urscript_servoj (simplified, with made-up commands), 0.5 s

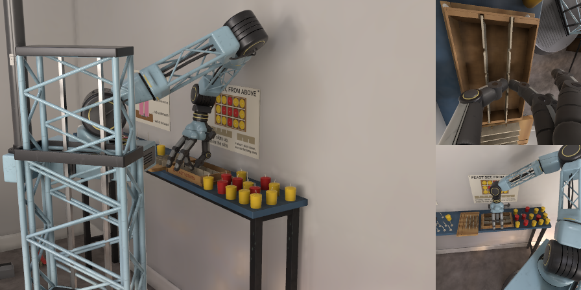R joints 63 61 65 117 -60 58 -104, 579 -117 48, -12 11 -99, -75 64 17, 0, tips 0 -12 175, 30 95 176, 0 8 178, -30 95 176. Torso joints 495. Camera -1497 -778 609, 94 26 -22, 26 -97 0
servoj([1.1062, 1.0611, 1.1405, 2.0496, -1.0530, 1.0192, -1.8096])
rq_move(255)
set_thumb([0.000, -0.012, 0.175])
set_index([0.030, 0.095, 0.176])
set_middle([0.000, 0.008, 0.178])
set_ring([-0.030, 0.095, 0.176])
set_torso([0.495])

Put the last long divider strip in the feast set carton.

servoj([1.0989, 1.0829, 1.1330, 2.0296, -1.0403, 1.0364, -1.8266])
rq_move(252)
set_thumb([0.000, -0.015, 0.175])
set_middle([0.000, 0.011, 0.178])
